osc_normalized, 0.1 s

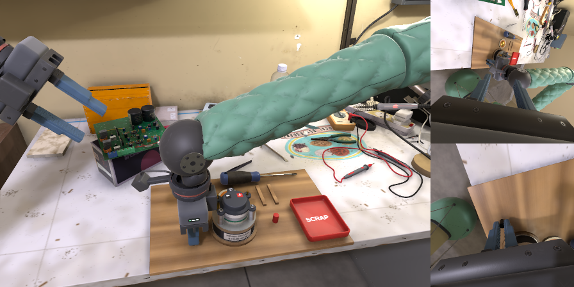R 679 -92 797, 0 0 -100, 93 -37 0, 10. L 774 32 1042, -26 -66 -71, -25 -66 71, 50. Camera 342 65 1261, 71 -43 -56, -52 -86 1

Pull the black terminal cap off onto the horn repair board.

[0.001, -0.001, -0.003, 0.000, 0.000, 0.000, 0.52, 0.000, 0.000, 0.000, 0.000, 0.000, 0.000, 0.09]
